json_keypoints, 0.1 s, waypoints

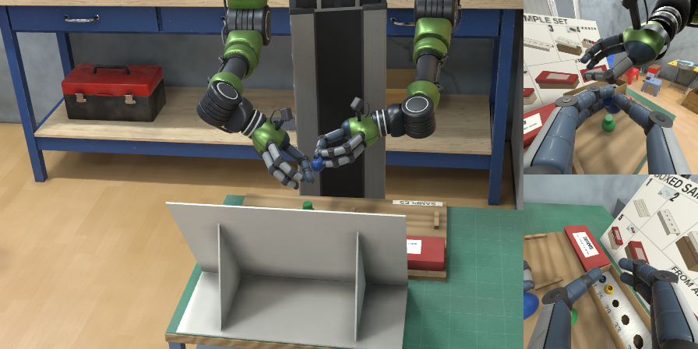R 530 -113 160, 69 56 -47, 72 -60 35, 24, tips 0 -21 145, 12 19 147, -12 20 147. L 431 -66 154, 62 -77 -17, -78 -62 -5, 3, tips 0 11 144, 12 -4 143, -12 -14 147. Base. Camera 2076 -109 1074, -86 -5 -50, -2 100 -7
{"right": {"points": [447.1, -179.3, 215.7, 513.9, -99.5, 152.1, 545.4, -125.7, 167.4], "thumb": [0.0, -21.0, 145.5], "index": [11.5, 19.5, 146.6], "middle": [-11.5, 20.1, 146.7]}, "left": {"points": [357.1, 26.6, 173.9, 422.5, -72.6, 153.5, 440.4, -58.4, 154.5], "thumb": [0.0, 11.0, 143.6], "index": [11.5, -3.8, 143.1], "middle": [-11.5, -14.1, 146.5]}, "base": [0.0, 0.0, 0.000]}

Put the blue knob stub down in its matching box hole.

{"right": {"points": [442.0, -188.0, 206.9, 510.0, -100.9, 155.4, 540.5, -124.6, 173.1], "thumb": [0.0, -20.5, 145.4], "index": [11.5, 20.0, 146.5], "middle": [-11.5, 19.9, 146.6]}, "left": {"points": [360.2, 35.8, 175.7, 428.3, -62.8, 163.6, 443.8, -50.1, 163.7], "thumb": [0.0, 3.0, 140.1], "index": [11.5, -5.2, 143.5], "middle": [-11.5, -1.1, 141.6]}, "base": [-0.2, 0.2, 0.000]}
